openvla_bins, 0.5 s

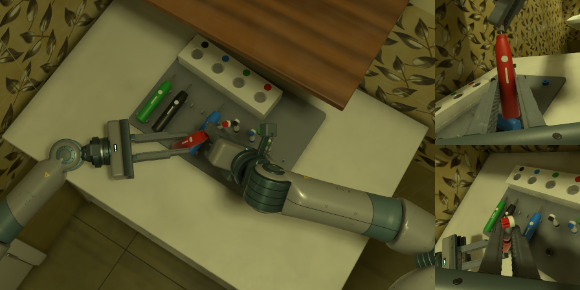R -6 -32 1167, -36 -41 84, 82 30 49, 12. L -78 -3 1259, 99 -10 12, 12 97 -20, 26. Base. Camera 2109, 0 -34 -94

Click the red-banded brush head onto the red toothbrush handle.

117 131 143 124 125 126 1 136 126 120 129 135 126 0 128 128 128
